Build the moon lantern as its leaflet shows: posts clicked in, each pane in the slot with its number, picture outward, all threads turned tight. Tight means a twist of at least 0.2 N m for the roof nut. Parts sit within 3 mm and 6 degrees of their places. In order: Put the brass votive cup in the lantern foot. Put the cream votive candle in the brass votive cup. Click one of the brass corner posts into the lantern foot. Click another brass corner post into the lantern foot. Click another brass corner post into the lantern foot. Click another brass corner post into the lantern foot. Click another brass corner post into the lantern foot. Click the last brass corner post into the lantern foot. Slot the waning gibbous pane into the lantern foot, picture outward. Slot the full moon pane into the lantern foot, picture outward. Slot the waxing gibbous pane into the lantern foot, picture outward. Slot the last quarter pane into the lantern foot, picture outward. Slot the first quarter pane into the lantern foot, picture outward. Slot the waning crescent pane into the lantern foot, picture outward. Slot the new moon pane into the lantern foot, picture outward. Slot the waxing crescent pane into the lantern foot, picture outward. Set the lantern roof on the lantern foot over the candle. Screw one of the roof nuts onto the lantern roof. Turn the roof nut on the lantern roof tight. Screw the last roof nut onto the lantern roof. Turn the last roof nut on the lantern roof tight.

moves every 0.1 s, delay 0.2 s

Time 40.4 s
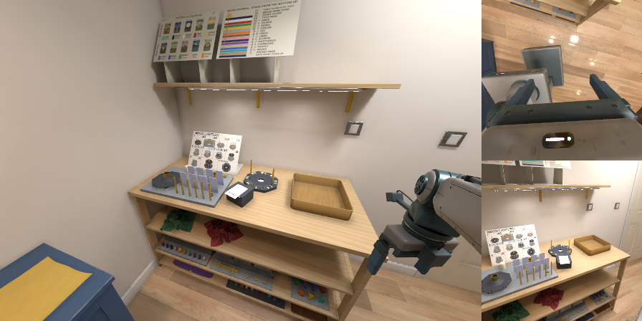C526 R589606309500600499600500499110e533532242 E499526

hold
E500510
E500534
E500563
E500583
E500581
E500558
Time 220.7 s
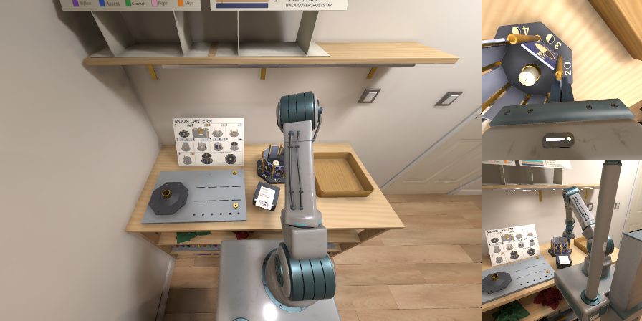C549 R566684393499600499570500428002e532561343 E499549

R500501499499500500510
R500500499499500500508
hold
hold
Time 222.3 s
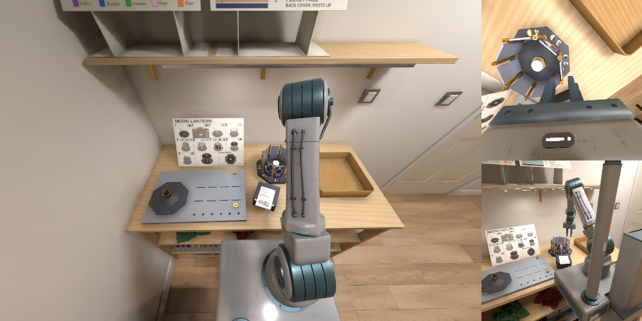C549 R566660393500600499570500428024e530549332 E499549

hold
R500486500
R496472499
R479468495
R458476489
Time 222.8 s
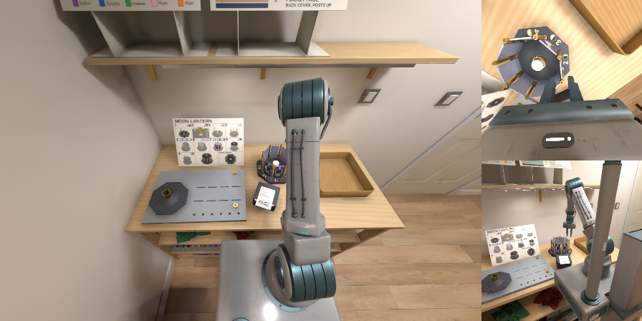C549 R565657393500600499570500428024e529546329 E499549

R442490486
R436501485499500501538
R434508485e471494485
R433509485e470496485
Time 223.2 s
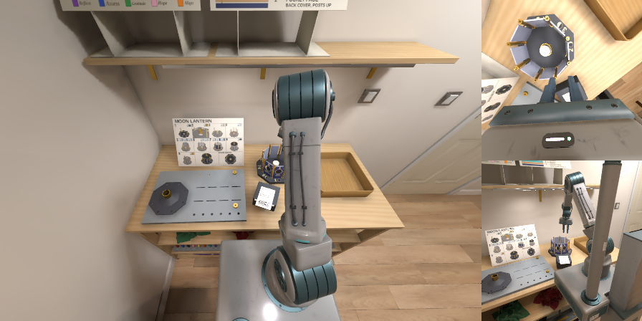C549 R548649389500600499570499428024e520540321 E499549

R433509484e471497485
R433509484
R434509484
R433509484500499500500
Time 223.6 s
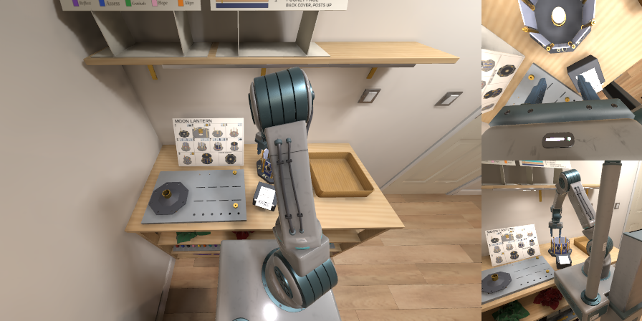C549 R520653384500600498570499428062e508539315 E499549

R433508484
R433508484
R434509484500500501500
R433509484
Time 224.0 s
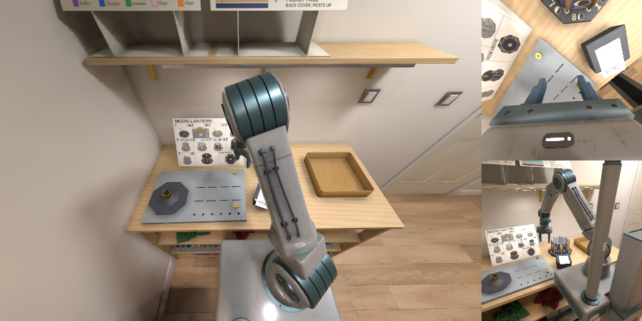C549 R493656378500600499570499429062e497540311 E499549

R433509484
R433508483
R434508483
R434508484500499501500e467518489
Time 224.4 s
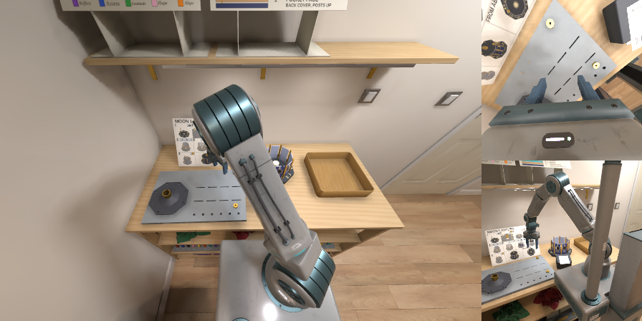C549 R466660372500600498570499429062e485545307 E499549

R434509484e466521489
R433509483e468523490
R433509483
R434509484501499500500
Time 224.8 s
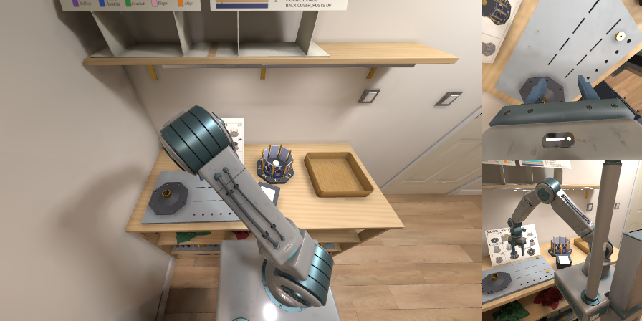C549 R438664366499600498571499429062e471554304 E499549

R437513484
R443519485
R456526489
R470530493
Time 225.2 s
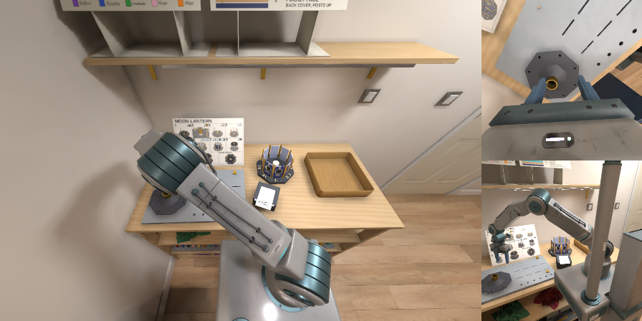C549 R409670359500600499571499430062e459567301 E499549

R484529496
R493524498
R499513500
R501505501
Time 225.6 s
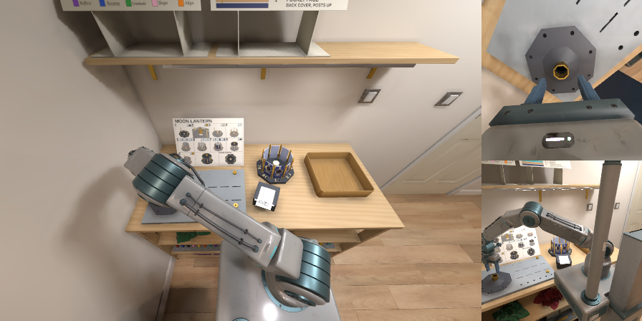C549 R400681357500600499571499430062e453577302 E499549

R501500501
hold
R501501500
R503511501
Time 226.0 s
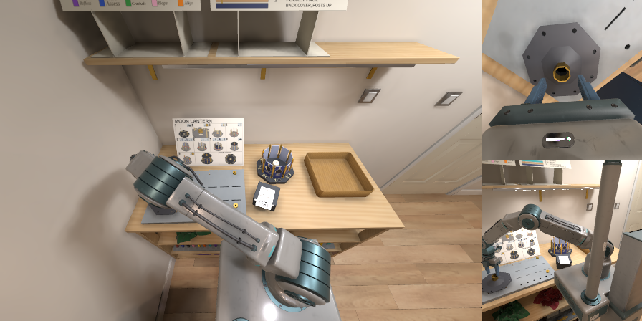C549 R400682358500600499571500430062e453578303 E499549

R504522502499501499500
R504526503
R501521502
R500512500
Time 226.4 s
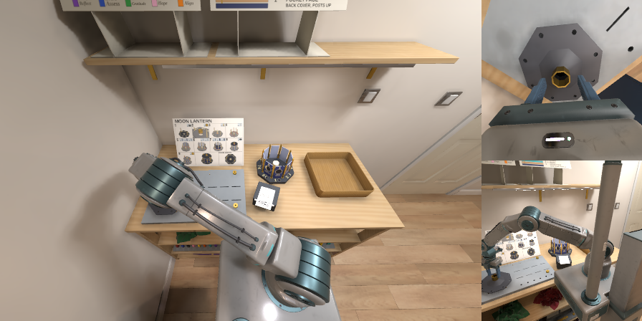C549 R402691358501600498570498429062e452582305 E499549

hold
hold
R501499499500500500460
R501499499500500500460
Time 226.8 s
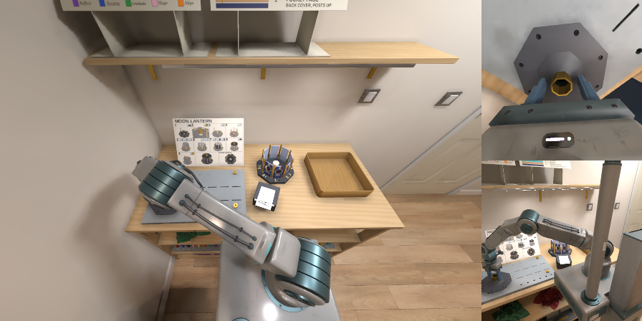C549 R402693358500600498570498429062e451584305 E499549

R500499500501500500460
R500500500500500500490
R500500500500500500490
R500500500500500500490
hold
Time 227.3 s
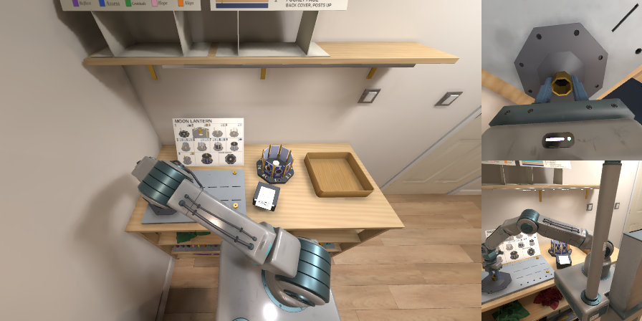C549 R402693358500600498570499429037e451584305 E499549

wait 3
R501485500
R503469501
R515454506
R531451511
R546460518
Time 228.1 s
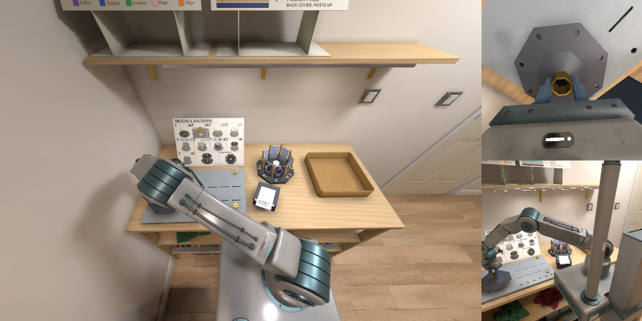C549 R403685358501600498570498429037e454577304 E499549

R556473521
R562484523
R563487523e526475509
R564488523500501500500
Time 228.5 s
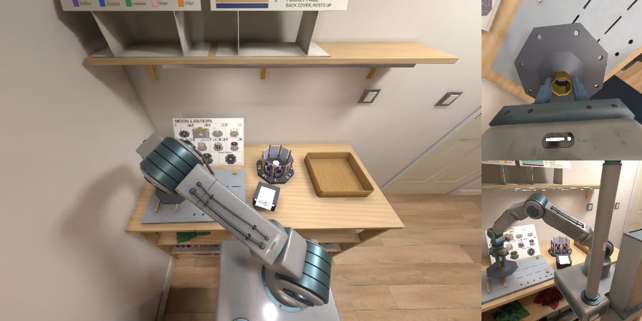C549 R422672365500600498571499429037e465562306 E499549

R563488523
R563488523
R563489523
R563489522
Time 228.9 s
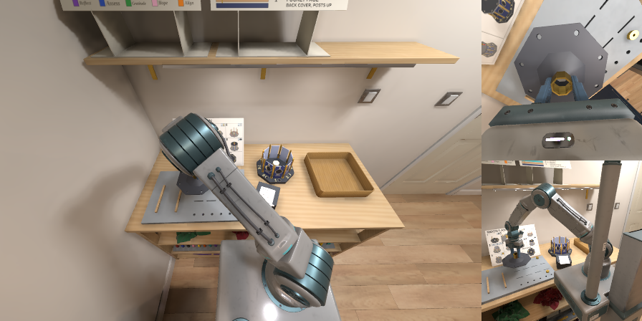C549 R448667373500600498570499429037e477553311 E499549

R563488522
R563488522
R563488522
R563489522500501500500
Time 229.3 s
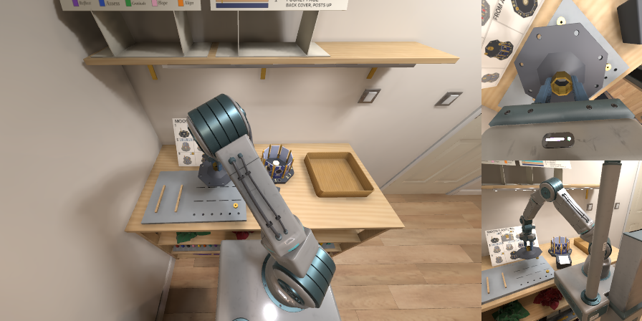C549 R473663382500600498570499429037e489548316 E499549

R562488522
R562488522
R563488523
R563489522
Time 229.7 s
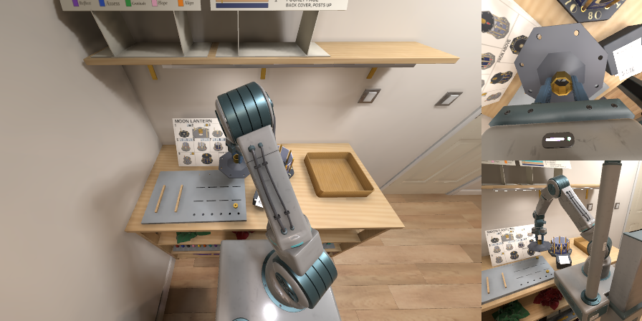C549 R499659390499600498570499428037e501546322 E499549

R563489522501501499500
R562489522e524506516
R561489522e524508517
R557492520500500500500
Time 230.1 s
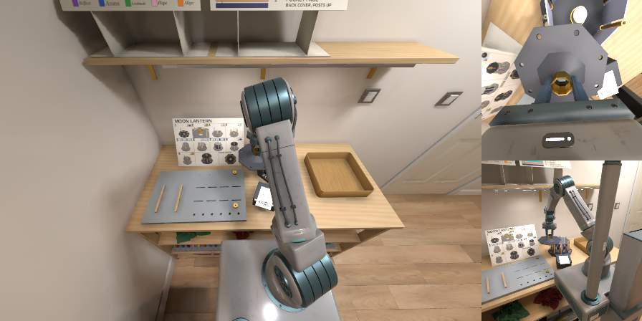C549 R528655400500600499569499428037e513547328 E499549

R551497517
R537508513
R523518508
R509520504
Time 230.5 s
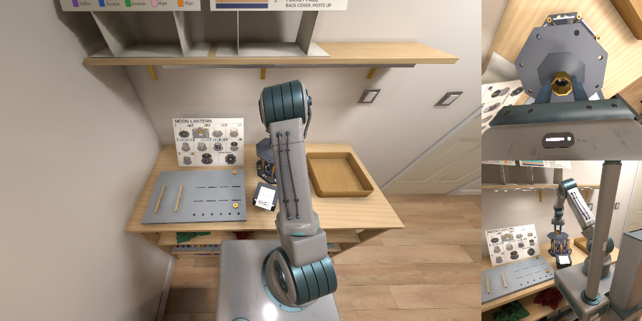C549 R547654406499600499569500428037e522552335 E499549

R502515501
R500507499
hold
hold
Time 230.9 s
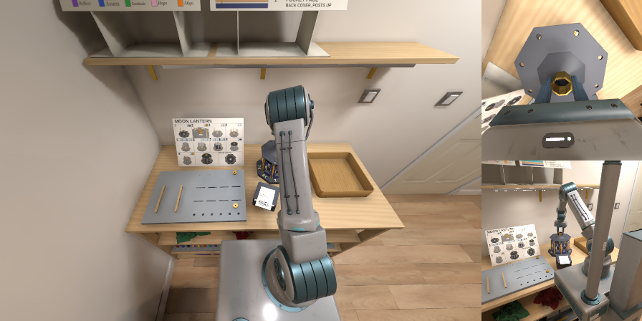C549 R551662408499600499569500428037e524556338 E499549

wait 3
R500499500
R500500501
R500502501
R500503500
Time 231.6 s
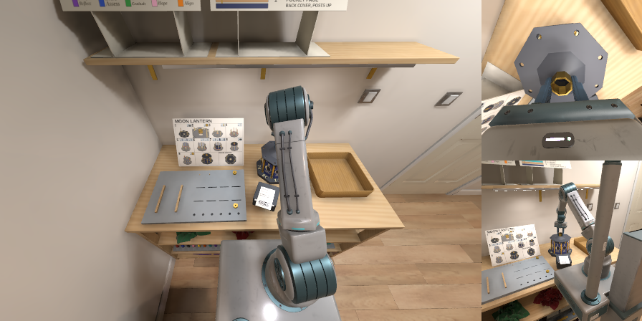C549 R551662408499600499569500428037e524556339 E499549

R500504499
R500504499
R500504500
R500503500
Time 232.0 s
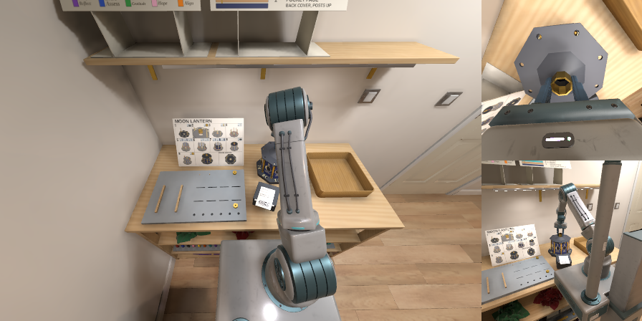C549 R551664408499600499569500428037e524557339 E499549

R500503500
R500504499
R500504499
R500503500
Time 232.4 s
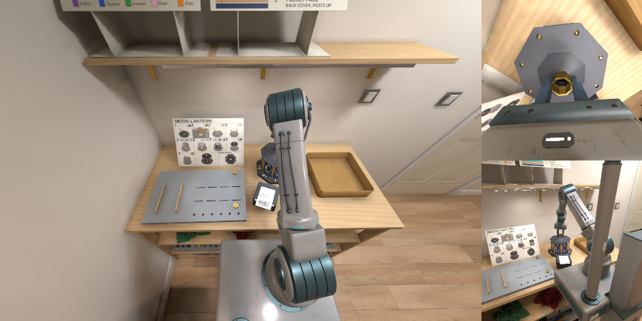C549 R551666408499600499569500428037e524558340 E499549

R500501500
hold
hold
R500498500
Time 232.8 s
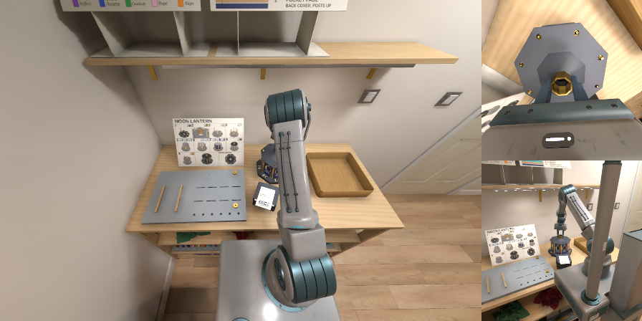C549 R551667408499600499569500428037e524559341 E499549

hold
hold
hold
R500500500500500500517
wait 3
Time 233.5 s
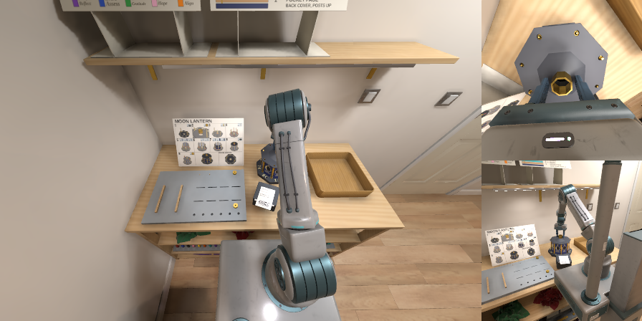C549 R551667408499600499569500428054e524559341 E499549

R500496499
R500484499
R495473498500496500500
R482468496500486500500
R469474494500476500492
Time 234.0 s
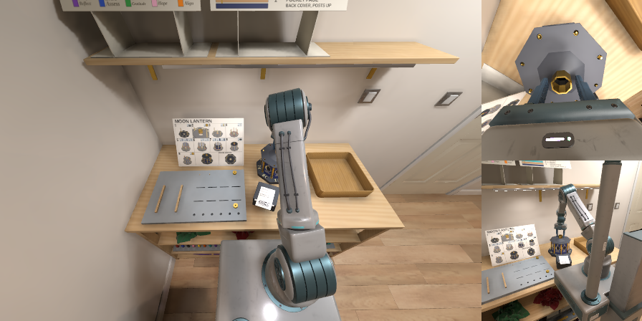C549 R551663408499600499569500428054e524556338 E499549

R459488492500469500500
R455502492500465500500
R454510492499464500500
R454513492499464500500
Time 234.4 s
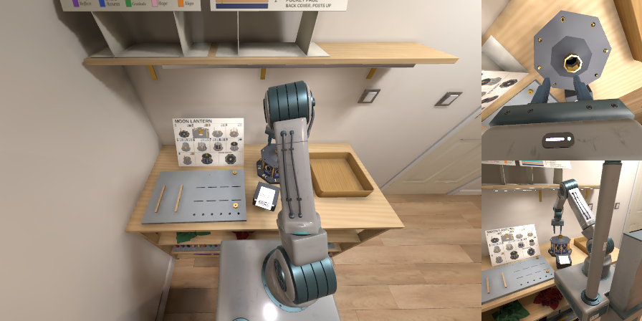C549 R535656406500600499593500463046e520550333 E499549

R454513491499464500500
R454514492500464500500
R453518492500464500500
R454524492500464500500
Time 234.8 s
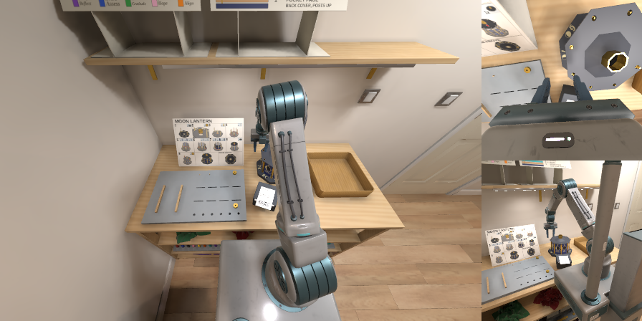C549 R516661403500600498599500514046e516550332 E499549

R454532491499464500500
R458538492500467500500
R466545494500473500500
R475547496500481500500
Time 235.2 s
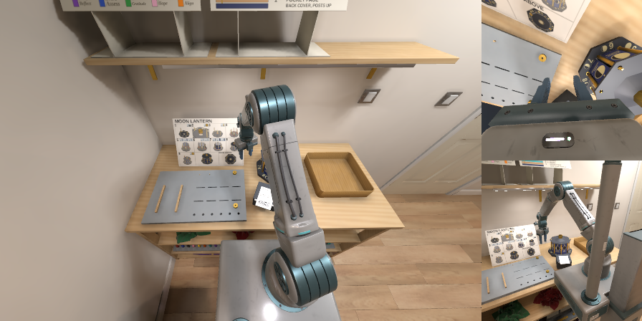C549 R500671400500600498583501556046e510556336 E499549

R485545498500488500500
R492538499500494500500
R497529500
R499519500500499500500
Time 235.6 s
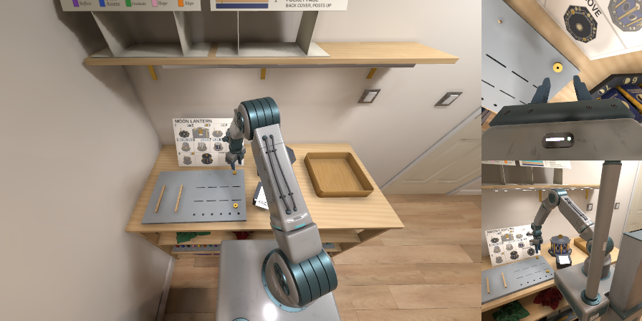C549 R491689398501600498566501575046e506567343 E499549

R500509500
hold
hold
R497503499501506501500
